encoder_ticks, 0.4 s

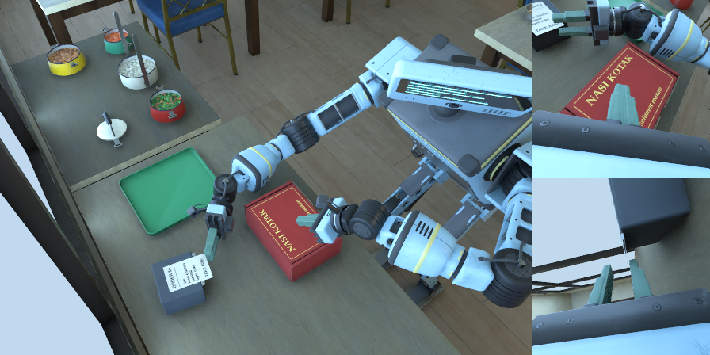R joints 101 12 -43 37 -56 35 8, 837 -99 86, 66 75 -5, -3 -4 -100, 26. L joints 135 33 -92 99 -84 39 3, 604 -9 158, 35 -71 -61, -90 -44 0, 0. Torso joints 267. Base. Camera 1033 525 1175, -33 -54 -78, -84 55 -2
3196,2189,1563,2471,1414,2452,2141,26,3584,2423,1000,3172,1088,2494,2085,0,267,0,0,2048

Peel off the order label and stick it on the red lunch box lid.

3193,2193,1547,2481,1401,2421,2165,32,3583,2422,999,3171,1088,2494,2084,0,267,0,0,2047
